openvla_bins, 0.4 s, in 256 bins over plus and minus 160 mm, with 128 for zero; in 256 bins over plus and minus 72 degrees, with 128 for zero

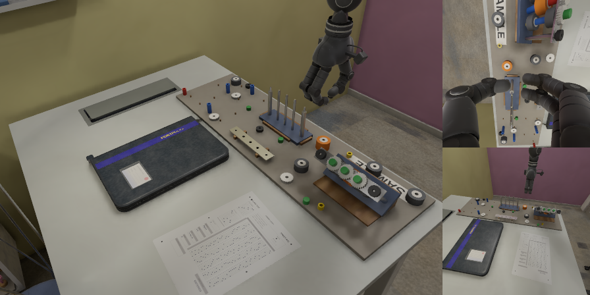R 281 -132 893, 4 77 63, -85 36 -39, 19, tips 0 -22 159, 15 20 160, -15 20 160. Base. Camera 705, -7 -76 -65

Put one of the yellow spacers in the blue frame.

147 134 125 127 126 127 31 128 128 128 128 128 128 128 128 128 128 128 128
